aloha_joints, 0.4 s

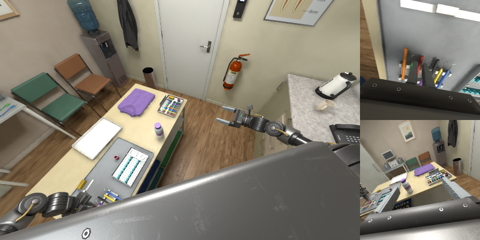R joints -10 57 -16 94 -14 31 -131, 479 -377 298, 69 71 -16, 70 -70 -14, 110. L joints -10 53 -21 86 -63 -27 -47, 226 472 44, -11 -13 -98, 77 -63 0, 12. Torso joints 934. Base. Camera 119 -18 881, 54 -15 -83, -26 -96 0
[-0.173, 0.923, -0.371, 1.496, -1.092, -0.479, -0.813, 0.11, -0.172, 0.999, -0.274, 1.646, -0.246, 0.544, -2.285, 1.00, 0.934, 0.000, 0.000, 0.000]

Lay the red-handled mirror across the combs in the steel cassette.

[-0.152, 0.894, -0.394, 1.429, -1.058, -0.477, -0.868, 0.11, -0.171, 0.999, -0.274, 1.645, -0.247, 0.544, -2.285, 1.00, 0.934, 0.000, 0.000, 0.000]
